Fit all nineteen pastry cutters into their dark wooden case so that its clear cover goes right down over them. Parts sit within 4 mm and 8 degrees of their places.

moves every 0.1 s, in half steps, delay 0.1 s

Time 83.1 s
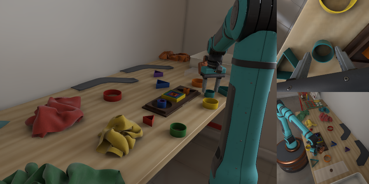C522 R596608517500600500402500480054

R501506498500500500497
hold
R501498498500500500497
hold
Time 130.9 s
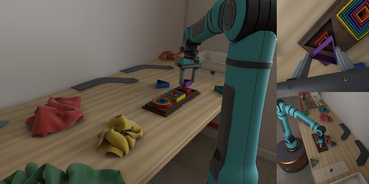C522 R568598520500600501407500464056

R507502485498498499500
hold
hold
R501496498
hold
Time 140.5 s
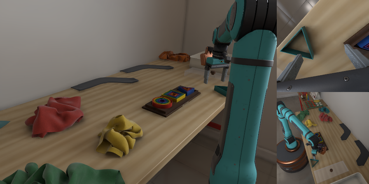C522 R609598528499600500407499463099

R582518515
R559516510
R533510504
R516504500
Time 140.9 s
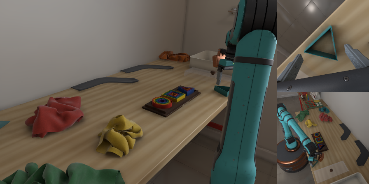C522 R622601531499600500407499463099

hold
hold
hold
R498512499
R498524499500500500497
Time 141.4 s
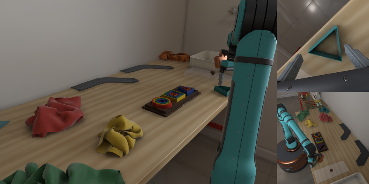C522 R624601531500600500407500463099

R501532498500500500496
R501532498
R502526497503500499497
R501520498
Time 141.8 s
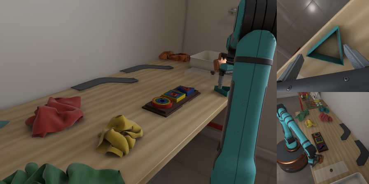C522 R623607531500600500407500463092

R501510498500500500497
R501506498
R501502498500500500497
hold
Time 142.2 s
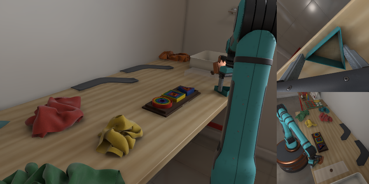C522 R623610531500600500407500463087

R501498498500500500497
R501496498
R501482498
R498468496
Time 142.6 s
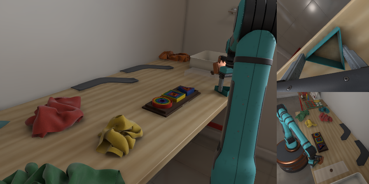C522 R623610531500600500407500463085

R476458493
R450458486
R416460479
R392462474502498501500
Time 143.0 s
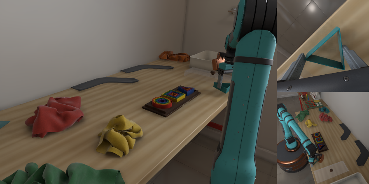C522 R618603530500600500407500463085

R375466470
R369470469
R367480468
R369486469
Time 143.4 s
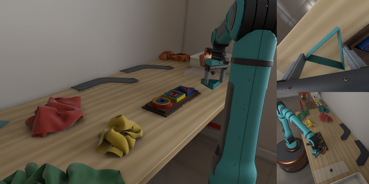C522 R596598525500600500407501462085

R380494471
R396500474
R421506480
R445508487
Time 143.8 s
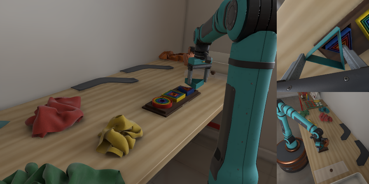C522 R575597521501600500407501462085

R470506491
hold
R498498496
hold
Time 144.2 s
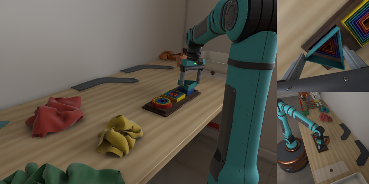C522 R570598519500600500407500462085

hold
R501510498500498500500
R500524500
R500538500
R501542498
